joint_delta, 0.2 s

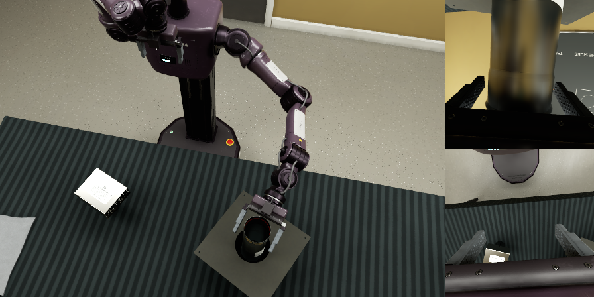R joints 164 8 -127 83 78 108 -50, 307 21 1397, 0 0 -100, 0 100 0, 110. L joints 53 58 -32 73 -34 2 63, 759 405 1174, 93 -30 -23, 31 95 1, 110. Torso joints 762. Camera 1099 378 2319, -48 -10 -87, -20 98 0

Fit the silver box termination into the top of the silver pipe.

R501500501501499500500500 L457543527553505505530500
